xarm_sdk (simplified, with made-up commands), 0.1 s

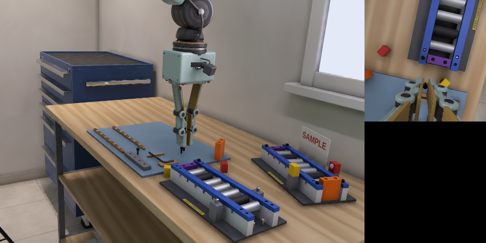R 979 -165 108, 1 0 -100, -100 -7 -1, 8. Base. Camera 421 -951 429, 55 79 -27, 83 -56 6
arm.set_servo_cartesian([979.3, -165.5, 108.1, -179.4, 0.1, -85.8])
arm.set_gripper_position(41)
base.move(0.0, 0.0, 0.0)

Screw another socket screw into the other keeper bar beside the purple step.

arm.set_servo_cartesian([962.0, -181.5, 113.7, -180.2, 0.0, -66.9])
arm.set_gripper_position(0)
base.move(0.0, 0.1, 0.0)
